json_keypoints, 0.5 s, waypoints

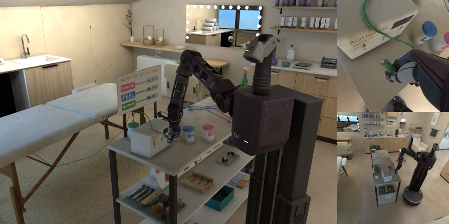R 188 -510 979, 34 23 -91, -58 -71 -39, 0, tips 14 39 105, 21 44 106, 5 37 104, -9 35 47, -18 35 43. Base. Camera 819 844 1713, -39 -85 -35, -91 42 0
{"arm": {"points": [147.8, -537.0, 1088.7, 194.0, -502.6, 982.9, 182.4, -516.9, 975.1], "thumb": [14.1, 39.5, 104.5], "index": [21.2, 44.3, 105.9], "middle": [4.8, 36.7, 104.1], "ring": [-8.5, 35.3, 47.4], "little": [-18.0, 34.9, 42.7]}, "base": [0.0, 0.0, 0.000]}

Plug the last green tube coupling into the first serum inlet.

{"arm": {"points": [178.4, -530.2, 1036.4, 183.4, -508.5, 918.0, 180.5, -528.3, 916.0], "thumb": [14.4, 57.3, 96.6], "index": [17.2, 32.0, 101.3], "middle": [4.1, 30.1, 100.6], "ring": [-8.6, 35.8, 46.8], "little": [-17.5, 34.6, 42.8]}, "base": [0.0, -0.1, 0.000]}
